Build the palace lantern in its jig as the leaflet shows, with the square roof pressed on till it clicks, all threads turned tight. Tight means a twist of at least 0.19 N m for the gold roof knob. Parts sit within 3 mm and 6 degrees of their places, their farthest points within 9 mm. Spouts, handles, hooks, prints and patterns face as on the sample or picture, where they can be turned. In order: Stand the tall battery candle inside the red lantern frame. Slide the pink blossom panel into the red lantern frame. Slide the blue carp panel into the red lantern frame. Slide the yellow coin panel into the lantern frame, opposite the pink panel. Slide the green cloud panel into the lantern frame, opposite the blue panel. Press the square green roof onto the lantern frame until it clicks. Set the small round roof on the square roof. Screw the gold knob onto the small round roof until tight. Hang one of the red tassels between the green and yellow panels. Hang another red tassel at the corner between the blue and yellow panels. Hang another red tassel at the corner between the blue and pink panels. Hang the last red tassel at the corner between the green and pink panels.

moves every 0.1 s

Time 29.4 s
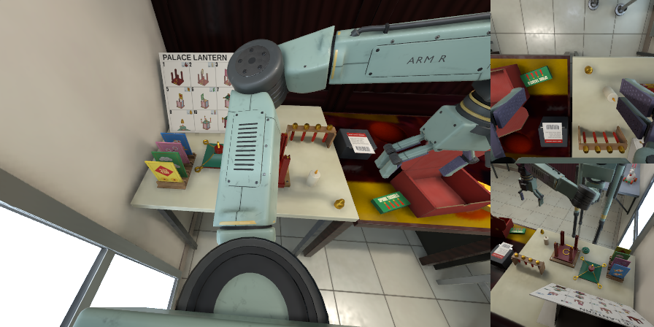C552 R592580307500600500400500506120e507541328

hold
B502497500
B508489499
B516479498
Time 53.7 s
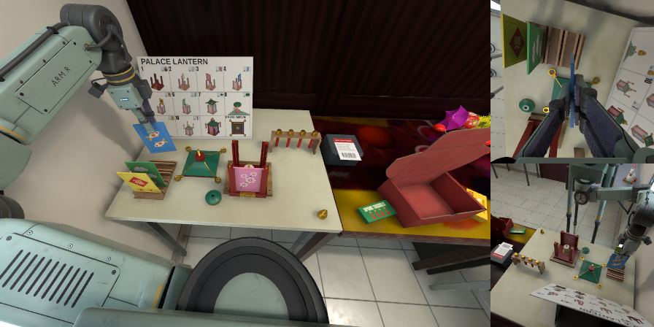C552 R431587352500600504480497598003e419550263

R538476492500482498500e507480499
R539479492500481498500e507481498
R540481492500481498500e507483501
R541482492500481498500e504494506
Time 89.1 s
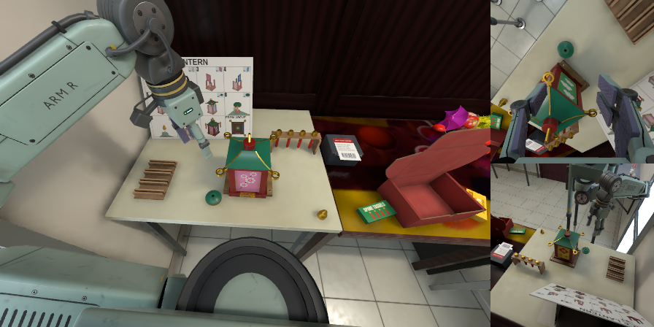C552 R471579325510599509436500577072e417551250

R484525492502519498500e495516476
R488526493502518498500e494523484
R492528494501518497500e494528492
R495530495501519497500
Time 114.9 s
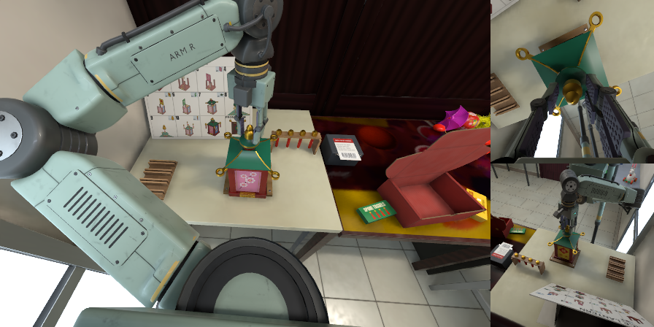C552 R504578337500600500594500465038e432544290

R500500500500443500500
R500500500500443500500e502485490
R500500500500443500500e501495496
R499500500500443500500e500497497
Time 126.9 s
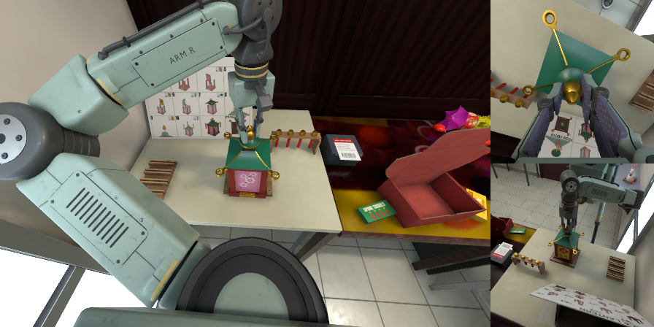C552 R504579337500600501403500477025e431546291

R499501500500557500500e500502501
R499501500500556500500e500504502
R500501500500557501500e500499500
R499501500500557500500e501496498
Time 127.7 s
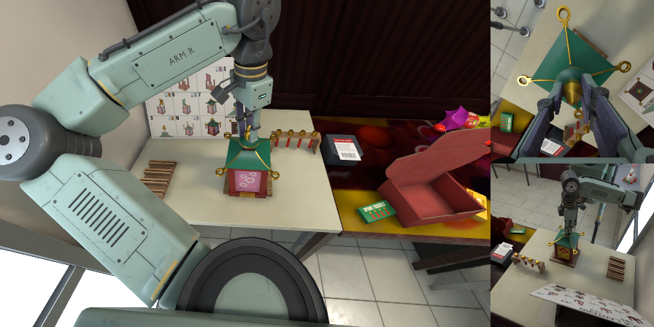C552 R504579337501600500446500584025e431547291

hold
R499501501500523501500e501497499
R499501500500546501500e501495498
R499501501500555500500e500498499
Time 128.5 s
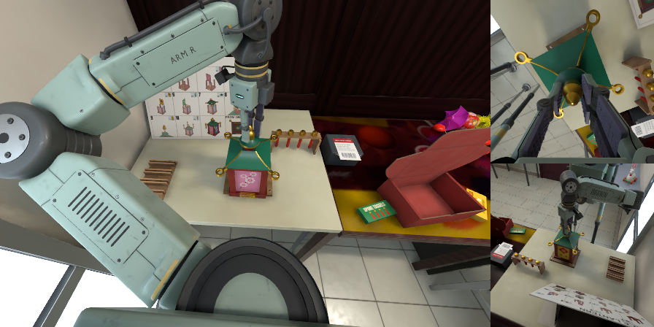C552 R504579337500600499556501583026e431546291

R500501501500514500500
hold
hold
R500501500501501500513
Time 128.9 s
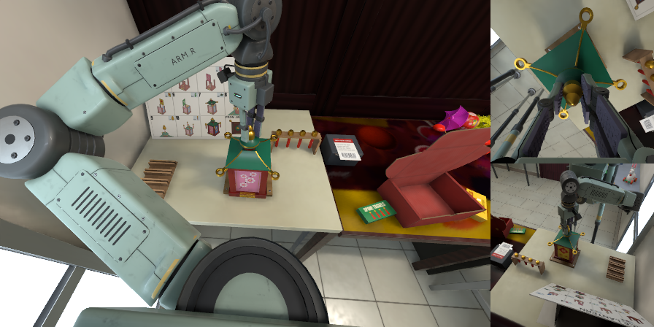C552 R504579337500600499560501580025e431548292

hold
hold
R500500500500500500500
hold
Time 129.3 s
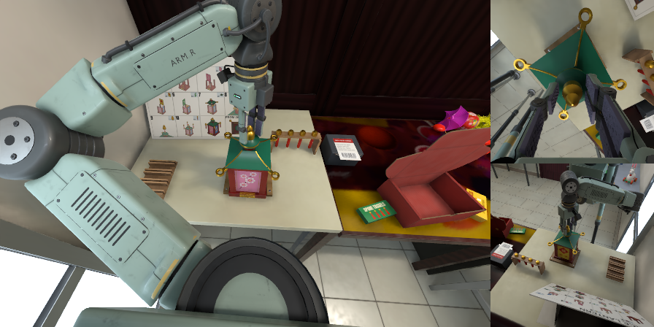C552 R504579337500600500561500579038e431548292

hold
R500498500
R500491500e502492498
R500482500e504488498
R501472501e507485500
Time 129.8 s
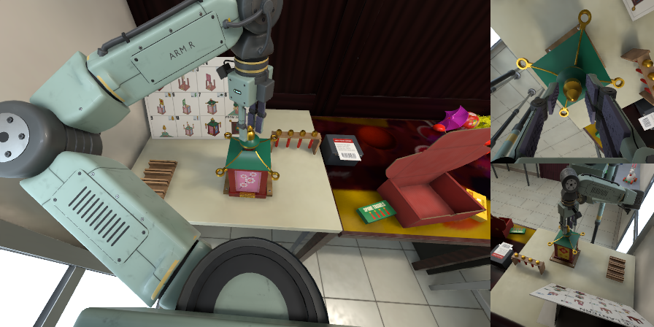C552 R504575337500600500561500580038e432545291

R503467503500499500500e510483502
R509475513500495500500e515482508
R516487524500492500500e521485516
R524501535500489500500e526489523
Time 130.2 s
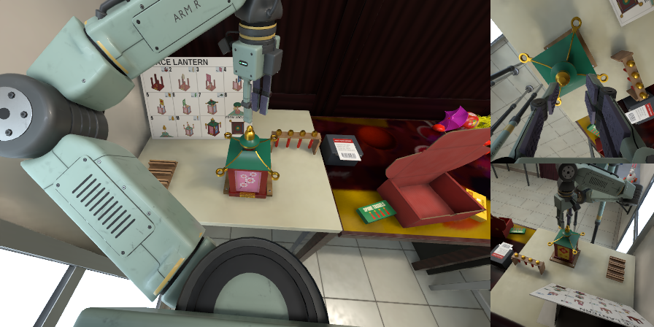C552 R507565342500600500556500583038e439538295

R529511541500487500500e529493528
R530517544500486500500e531497530
R531522544501486500500e531501529
R529527542502486500500e530505527
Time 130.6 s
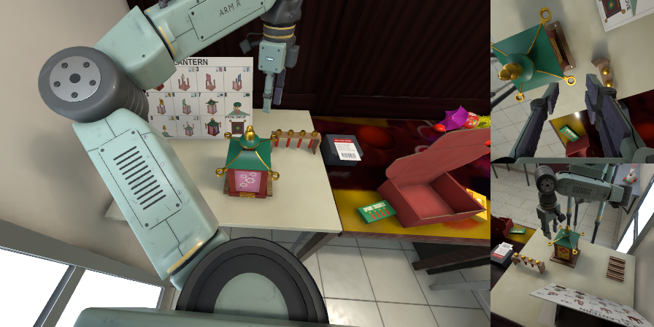C552 R519571360500600499538501592038e452537308

R527531540502486500500e528509526
R524538536501485500500e524514524
R521544530501485500500e518518521
R515547521501486499500e510519515
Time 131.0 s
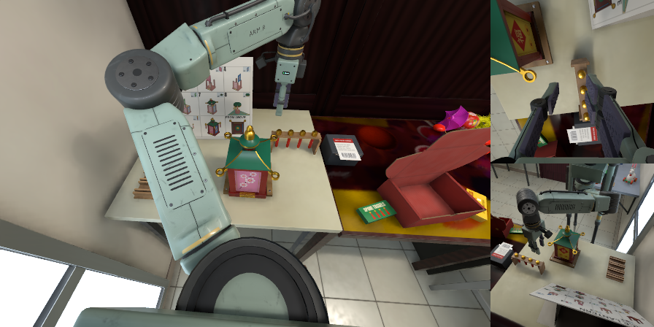C552 R529586375499600499518501598038e462542318

R509547514501488499500e504519511
R504537507501492500500
R502524503501495500500
R501511500
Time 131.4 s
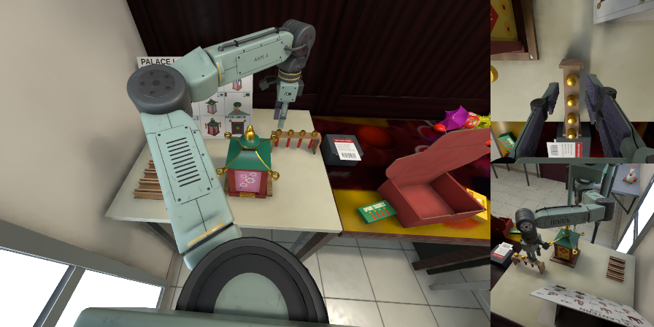C552 R532601379500600500505501600038e463548322

hold
hold
hold
R500505500
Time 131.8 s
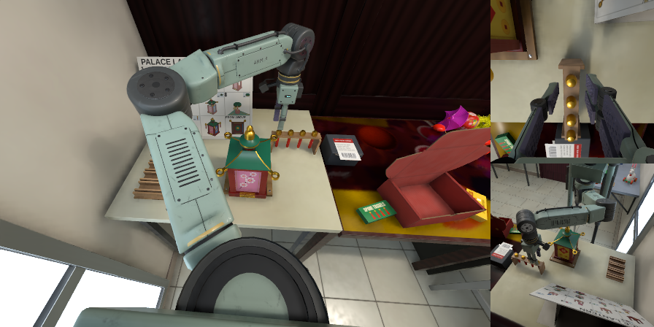C552 R532602379500600500504500600038e463549322

R500510499
R500516499
R500520499e497507501
R501517500e498506501
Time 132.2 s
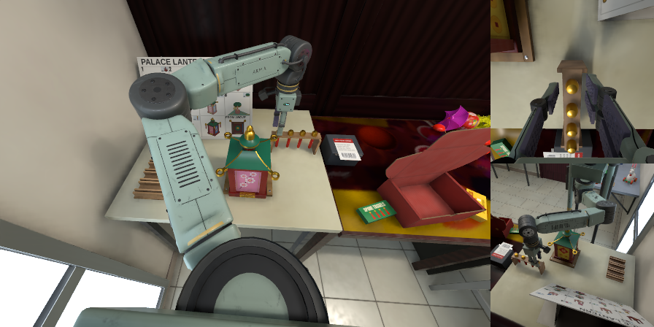C552 R532610379500600500505500600038e462552322

R500511500500500500472e498504500
R500506500
R500503500
hold
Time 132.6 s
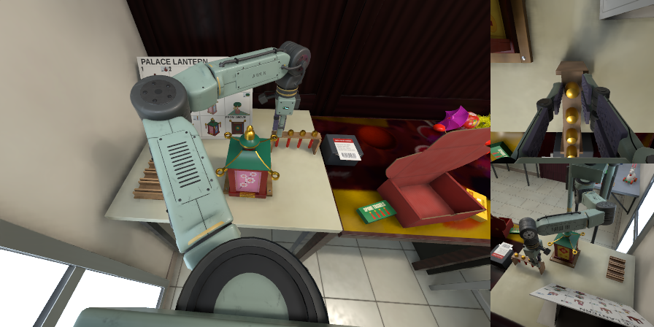C552 R532612379500600500505500600022e462553322

hold
hold
hold
hold
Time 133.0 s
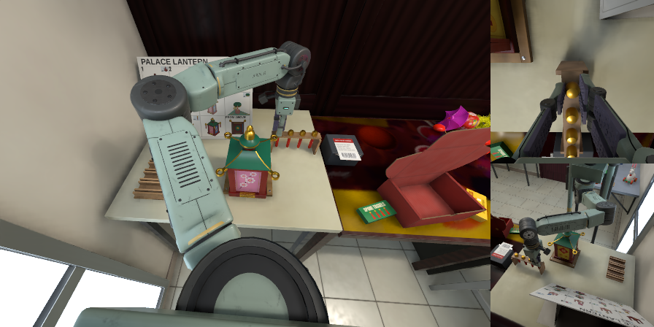C552 R532612379500600500505500600020e462553322

R500492500
R500482500
R500472500500503500500
R500466500500506500500e504484496
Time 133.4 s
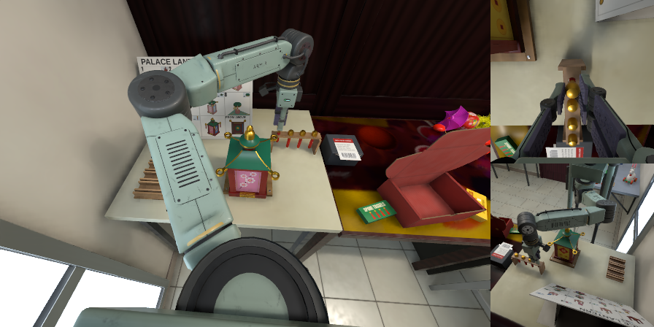C552 R532603379500600500507500600020e462550322

R499462499500507500500e505481495
R496458498500509500500e503482494
R486461493500512500500e494486490
R474464488500515500500e483488485
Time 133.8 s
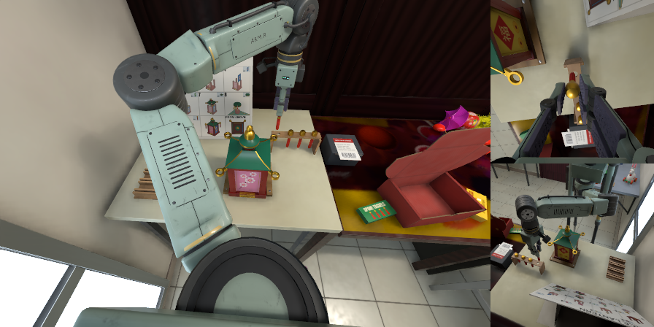C552 R528586377500600501523499597020e462543319

R464470484500517500500e475491480
R458472481499518500500e471493477
R454476479499518501500e469497475
R453479478499518501500e469499473
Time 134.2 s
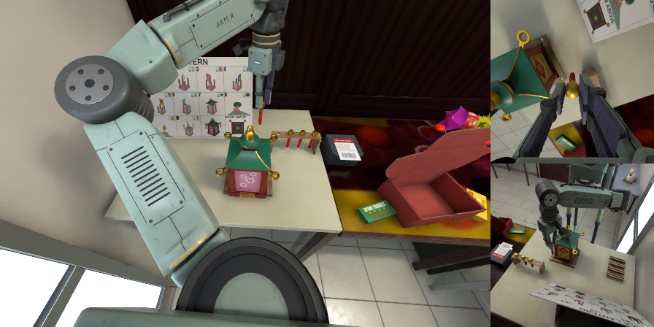C552 R510575368500600501547499588020e450540309

R452482477499519500500e469502472
R451485477499519500500e470505472
R455492479499517501500e472509474
R462500483499514501500e477511478
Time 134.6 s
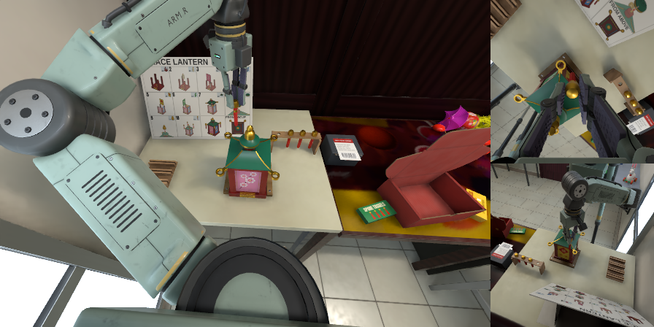C552 R491569359500600500569500573020e437542297

R475508489499510501500e484510485
R487512495500506500500e490504489
R496509499e496499494
hold
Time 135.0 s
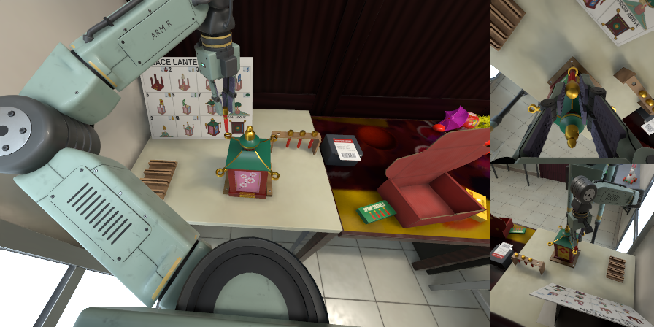C552 R486573357500600500574500567020e432544291

hold
hold
R502502500
R502504500
R502506500
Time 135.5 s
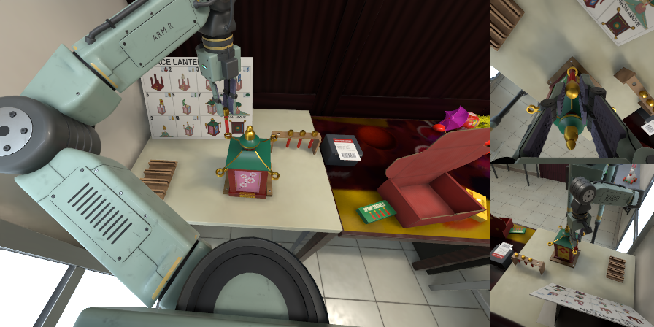C552 R486574357500600500574500567020e432545291

R501507500
R500510500
R500515500
R500523500e496509499
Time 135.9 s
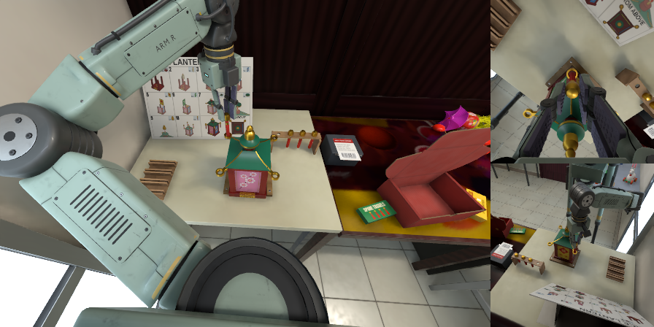C552 R487579357500600500574500567020e431547291

R500529500e495512499
R500530500e494514499
R500527500e495513500
R500520500e496511500
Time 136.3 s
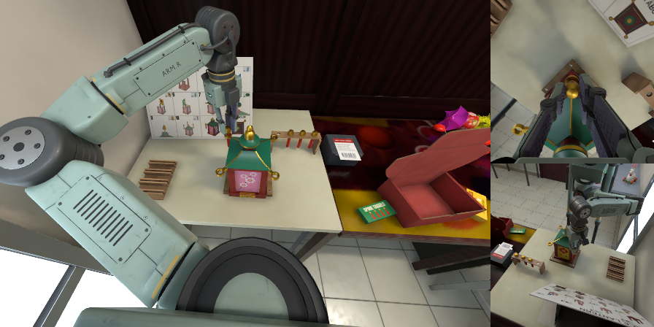C552 R487592357500600500574500567020e429553291

R500512500e498506500
R500506500
hold
R500501500499500500500
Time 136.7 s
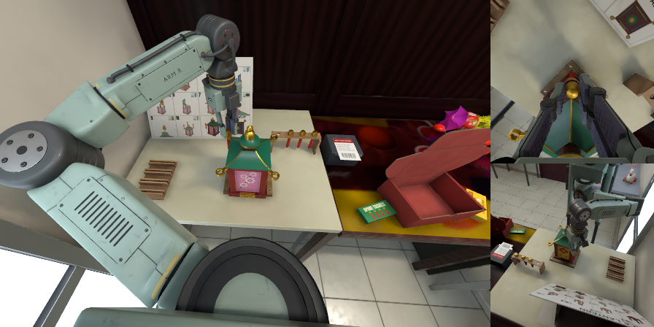C552 R487594357500600500574500567020e428554291

hold
hold
R500501499500500500515
hold
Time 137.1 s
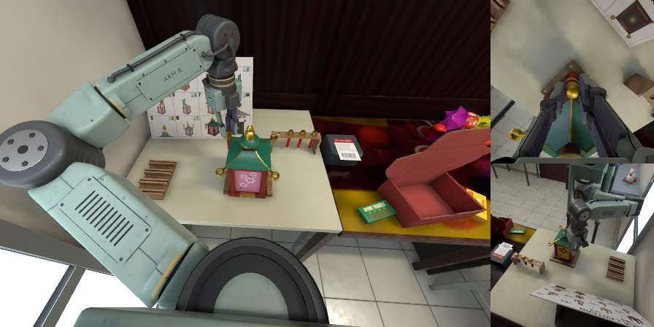C552 R487594357500600500574500567022e428554291

hold
hold
hold
hold
R500498501
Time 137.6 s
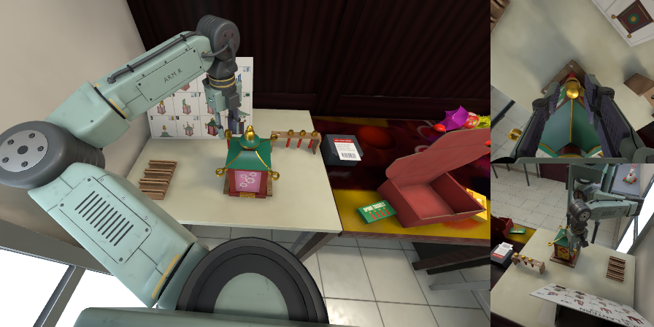C552 R487594356500600500574500567035e428554291

R500491501
R501483500500500500503
R507478502500497500500
R515479506500493500500e513483510
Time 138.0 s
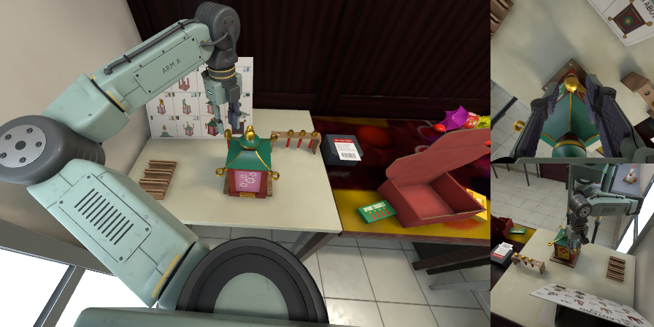C552 R488588357500600500573500569038e430552292

R531487512500488500500e521481519
R544495516500484500500e528484527
R552503519500481500500e533488532
R553507520501481500500e535491532
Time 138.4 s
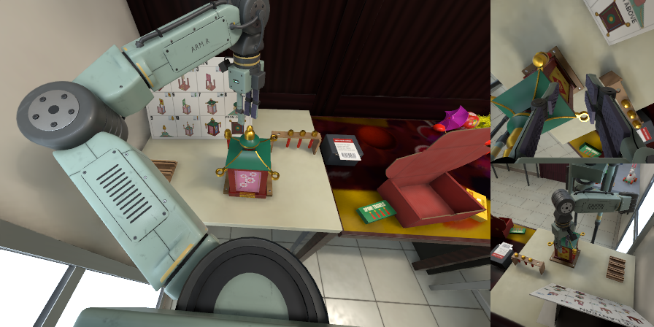C552 R504585363500600499556501583038e441545303

R553510519501481500500e537494531
R553513519501480500500e539495529
R551516519501480500500e539500528
R549518519501481500500e539503526
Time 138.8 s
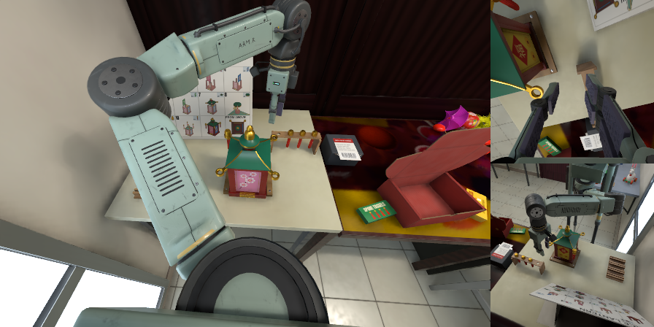C552 R527590372499600500530501595038e458543316

R545522517501482499500e535506522
R540526515501483499500e531508519
R525524509501488499500
R512518505500494499500
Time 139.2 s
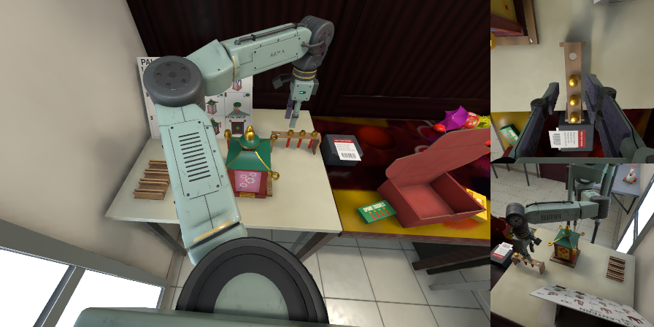C552 R543600378500600500507500600038e471546324

R503510502500498500500
hold
hold
hold
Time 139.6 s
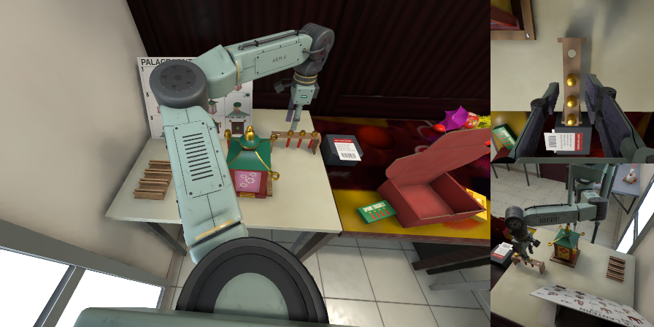C552 R544602378499600500505500600038e471547325

R500505500500500499500
R500511499
R500518499
R500521499501500500500e497507501
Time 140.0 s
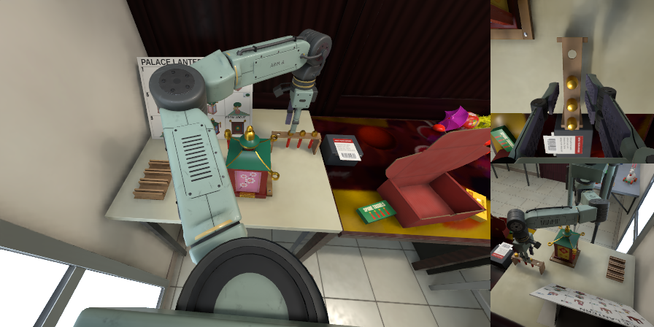C552 R544606378500600500505500600038e470550325

R500518500e497505500
R500512500500500500472e499504501
R500506500
R500503500
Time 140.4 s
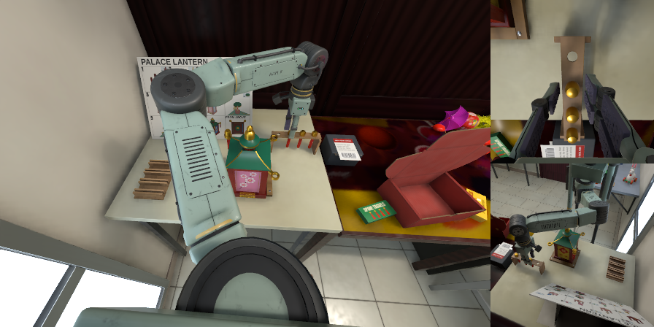C552 R544612378500600500505500600033e470551326

hold
hold
hold
hold
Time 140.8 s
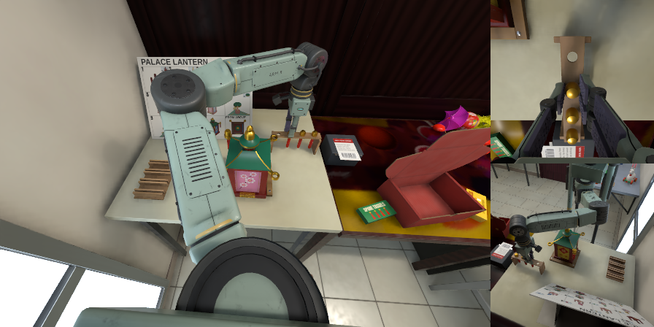C552 R544612378500600500505500600020e470551326

hold
R500492500
R500484500
R500476500500498500500
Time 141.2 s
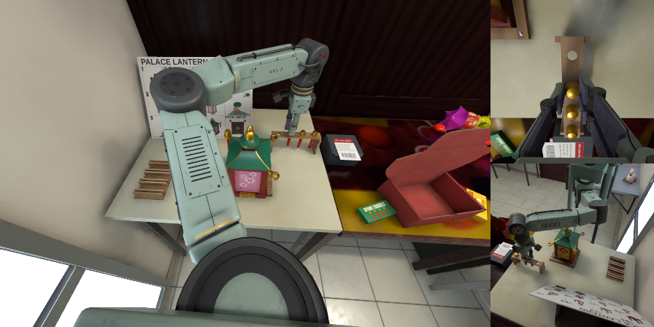C552 R544609378500600500505500600020e470550325

R500471500500496500500e504485496
R500464500500493500500e505480494
R499459499500491500500e505486496
R496462495500488500500e500493497
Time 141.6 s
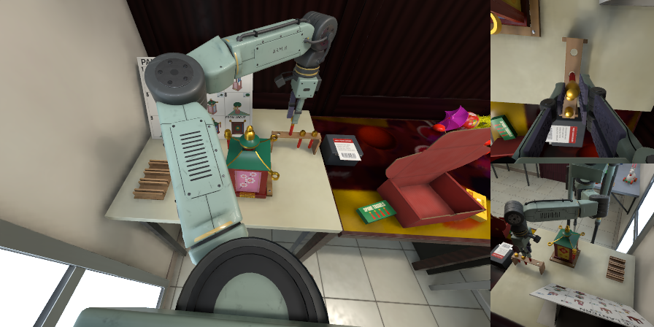C552 R543594378501600500495500600020e472544324

R492467491500484500500
R486472485500483500500
R483474480499482500500
R481478478499482501500e482494488
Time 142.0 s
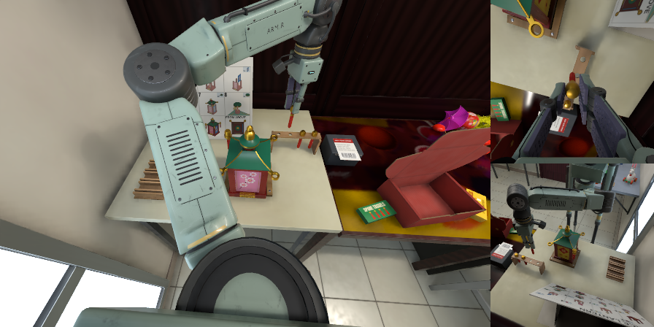C552 R538581372501600501471499596020e467539319

R480481477499482501500e480498488
R479484477499483500500e479494484
R478484476499482500500
R478487475499483500500
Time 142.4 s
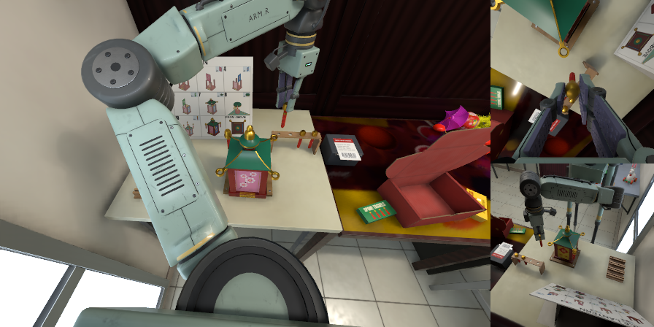C552 R530573362500600501447499585020e458536312

R480492477499484500500e479497483
R486500484499489500500e484506492
R492506491499494500500e490511499
Re496508502
